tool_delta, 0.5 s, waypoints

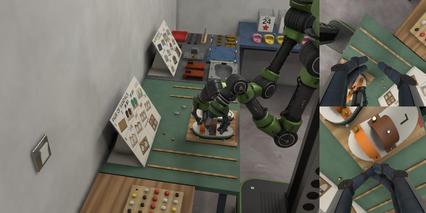R 203 1024 1382, 0 100 0, 76 0 -65, 0, tips 0 -5 145, 12 9 147, -12 2 145. L 247 909 1158, 0 100 0, -94 0 -33, 23, tips 0 20 145, 12 -19 147, -12 -19 146. Base. Camera 1139, 0 56 83, 100 0 0

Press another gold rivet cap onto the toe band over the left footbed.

R501517515499500503500t500508496i500492497m500496498 L500500500t500500500i500500500m500500500 B500500500
